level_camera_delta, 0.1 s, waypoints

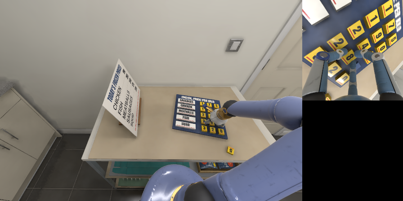R 380 641 454, 10 92 39, 94 -21 26, 24, tips 0 -23 146, 11 7 142, -20 13 146. Base. Camera 682, 0 71 70, 100 0 0

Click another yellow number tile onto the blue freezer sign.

R502489499500500500507t500497500i504503501m497502500 B500500500
